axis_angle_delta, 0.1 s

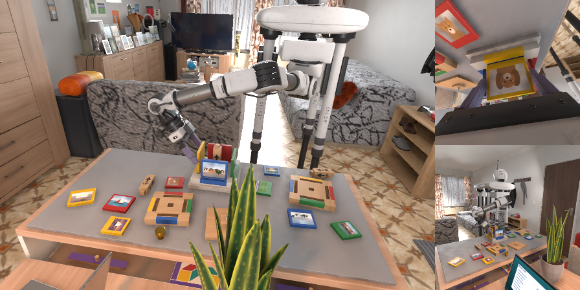R 570 -373 102, 0 61 -79, -100 0 0, 91. Base. Camera 1383 -184 568, -88 -13 -46, -16 99 3

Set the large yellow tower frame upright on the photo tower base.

position: 0.0 0.0 -0.6; rotation: 0.77 0.64 0.03 0.1; gripper: 8.1
base: 0.0 0.0 0.0
